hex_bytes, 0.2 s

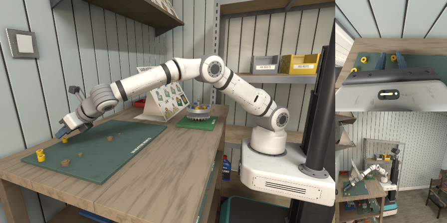R -375 229 589, -79 59 20, 25 0 97, 30. Base. Camera 1117, -1 26 97, 100 2 0

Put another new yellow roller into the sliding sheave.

7DD7FC81C800800800BB3800800800
